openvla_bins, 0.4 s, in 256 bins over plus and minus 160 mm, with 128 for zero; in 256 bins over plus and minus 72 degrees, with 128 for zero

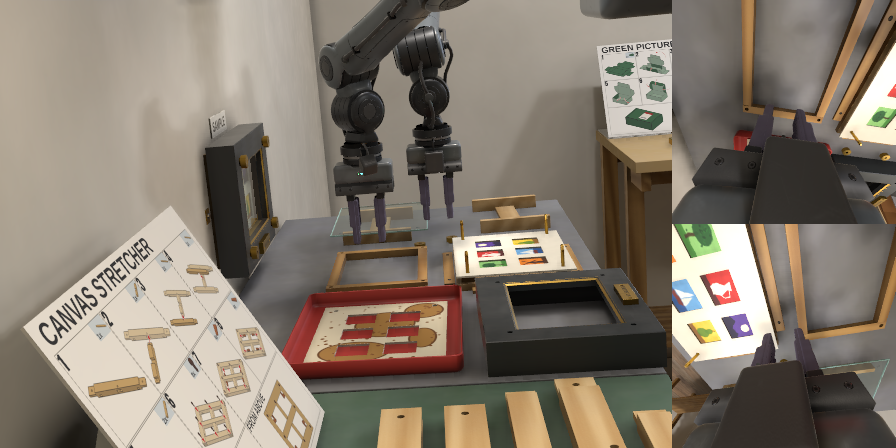R 183 -23 1766, 10 97 22, -99 7 11, 30. L 56 17 1647, 10 97 22, 99 -8 -12, 30. Base. Camera 1349, -10 -97 -22

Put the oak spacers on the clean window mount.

105 150 119 128 128 128 82 83 144 155 128 128 128 82 128 128 128
